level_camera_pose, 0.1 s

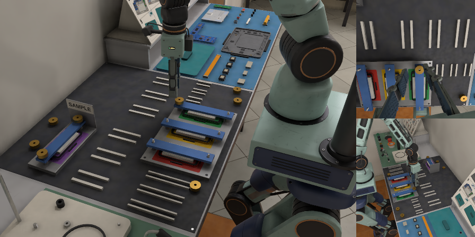R -12 589 908, -1 100 1, 13 -1 99, 41. Base. Camera 1477, 0 62 79, 100 0 0
R497647477499600501513499599041 B500500500

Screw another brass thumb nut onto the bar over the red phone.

R485642472500600501477499597041
